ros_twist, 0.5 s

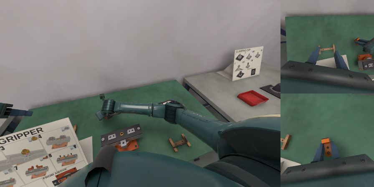R 524 93 902, 48 28 -83, 48 -88 -2, 21. L 467 376 1104, 47 -15 -87, -30 -95 1, 48. Base. Head -17 43. Camera 109 -24 1425, 70 -22 -68, -29 -96 0

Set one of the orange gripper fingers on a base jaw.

right_twist: {linear: {x: -0.086, y: -0.056, z: 0.148}, angular: {x: 0.00, y: -0.02, z: 0.63}}
right_gripper: {position: 0.000}
left_twist: {linear: {x: 0.000, y: 0.000, z: 0.000}, angular: {x: 0.00, y: 0.00, z: 0.00}}
left_gripper: {position: 0.048}
cmd_vel: {linear: {x: 0.000, y: 0.000}, angular: {z: 0.000}}
head: {pan: 0.00, tilt: 0.00}
